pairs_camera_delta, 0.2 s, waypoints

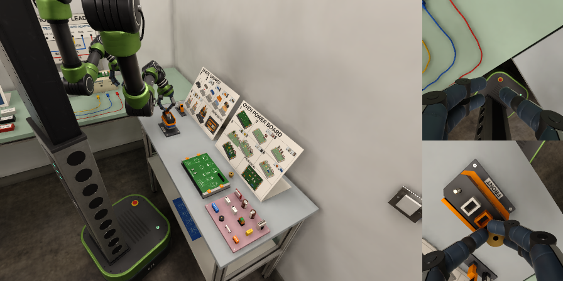R -262 -186 1307, -11 76 64, -99 -14 0, 7, tips 0 -14 144, 12 2 142, -12 19 147. L -555 -347 1370, -7 76 64, 99 15 -8, 16, tips 0 17 146, 12 -16 147, -12 -16 147. Base. Camera 847, 7 -76 -64

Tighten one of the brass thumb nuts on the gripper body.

R: position x=+0 y=-3 z=+2 rotation rx=+0.2 ry=+0.3 rz=+0.2 grip=-7 thumb thumb_x=+0 thumb_y=-1 thumb_z=+0 index index_x=+0 index_y=+1 index_z=+0 middle middle_x=+0 middle_y=+1 middle_z=+0 | L: position x=+0 y=+0 z=+1 grip=-1 thumb thumb_x=+0 thumb_y=+0 thumb_z=+0 index index_x=+0 index_y=+0 index_z=+0 middle middle_x=+0 middle_y=+0 middle_z=+0 | base forward=+0 left=+0 turn_left=+0.0
